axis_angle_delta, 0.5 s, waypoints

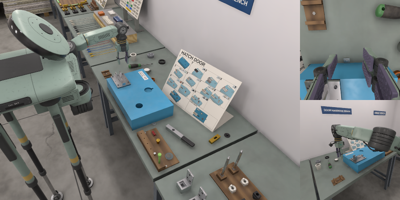R 616 379 146, -3 1 -100, 100 -5 -3, 47. Base. Camera 153 -980 1042, 33 67 -67, 89 -45 0

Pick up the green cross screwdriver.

position: 5.1 4.0 -2.2; rotation: 0.01 -0.02 1.00 37.1
base: 0.0 0.0 0.0
